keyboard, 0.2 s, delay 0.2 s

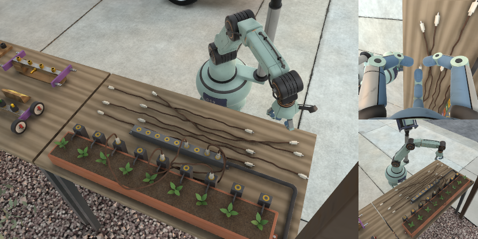R 378 885 727, 24 95 21, -73 32 -61, 22, tips 0 -19 132, 16 9 133, -16 10 133. Base. Camera 1908, -3 77 64, 100 3 0

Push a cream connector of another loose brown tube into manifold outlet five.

> d15 f36 i2 e8 l4
